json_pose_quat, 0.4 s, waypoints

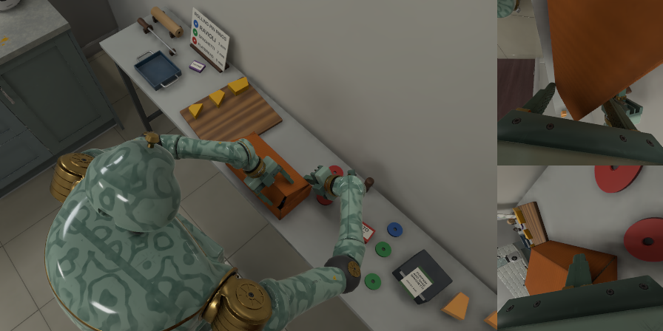R 562 -126 68, 10 71 -70, -10 -69 -72, 0. L 442 -87 124, 17 -63 -76, 92 -17 34, 89. Base. Camera -5 -308 1227, 37 29 -88, 60 -80 -1
{"right": {"position": [0.562, -0.126, 0.068], "rotation": [0.388, -0.919, 0.066, -0.027], "gripper": 0.000}, "left": {"position": [0.442, -0.087, 0.124], "rotation": [0.322, 0.753, 0.559, -0.128], "gripper": 0.089}, "base": [0.000, 0.000, 0.000]}

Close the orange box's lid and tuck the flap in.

{"right": {"position": [0.563, -0.127, 0.068]}, "left": {"position": [0.424, -0.084, 0.097], "rotation": [0.312, 0.752, 0.564, -0.137], "gripper": 0.092}}
